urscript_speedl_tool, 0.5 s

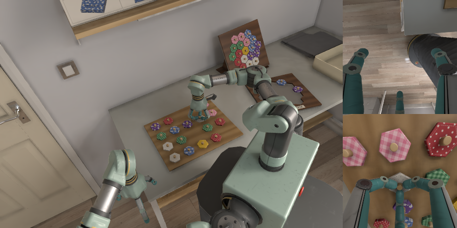R 26 963 929, 0 100 0, -18 0 -98, 15, tips 0 -15 132, 14 8 132, -14 8 132. L -229 822 410, 0 100 0, 62 0 79, 142, tips 0 82 147, 71 -41 147, -71 -41 147. Base. Camera 1781, -10 70 71, 99 14 0

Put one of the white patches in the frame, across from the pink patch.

speedl(in_tool([0.000, 0.000, 0.000, 0.00, 0.00, 0.00]), a=5) # right
rq_move(255) # right
set_thumb([0.000, 0.011, -0.004]) # right
set_index([-0.015, -0.009, -0.007]) # right
set_middle([0.016, -0.009, -0.007]) # right
speedl(in_tool([0.000, 0.000, 0.000, 0.00, 0.00, 0.00]), a=5) # left
rq_move(0) # left
set_thumb([0.000, 0.000, 0.000]) # left
set_index([0.000, 0.000, 0.000]) # left
set_middle([0.000, 0.000, 0.000]) # left
set_base([0.000, 0.000, 0.000])
